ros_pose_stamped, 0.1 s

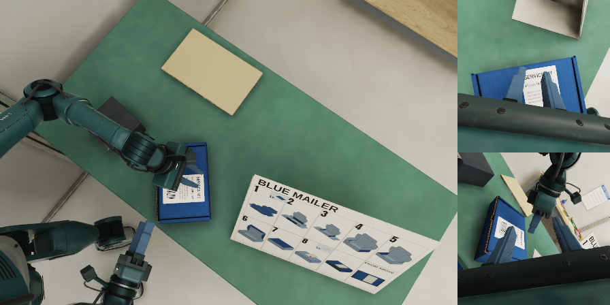R 371 95 187, 47 87 -15, 41 -7 91, 59. L 501 199 111, 46 -28 -84, -50 -87 1, 26. Base. Camera 559 43 1058, 4 21 -98, 98 -20 0
right_pose: {position: {x: 0.3715, y: 0.0952, z: 0.1874}, orientation: {x: 0.332, y: 0.683, z: 0.650, w: 0.031}}
right_gripper: {position: 0.0595}
left_pose: {position: {x: 0.5012, y: 0.1990, z: 0.1112}, orientation: {x: 0.928, y: -0.244, z: 0.270, w: 0.077}}
left_gripper: {position: 0.0260}
base: {forward: 0.0000, left: 0.0000, turn_left: 0.000}

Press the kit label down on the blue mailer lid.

right_pose: {position: {x: 0.3736, y: 0.0754, z: 0.2024}, orientation: {x: 0.332, y: 0.682, z: 0.651, w: 0.031}}
left_pose: {position: {x: 0.5068, y: 0.1815, z: 0.0922}, orientation: {x: 0.928, y: -0.244, z: 0.271, w: 0.077}}
base: {forward: 0.0000, left: -0.0001, turn_left: 0.000}
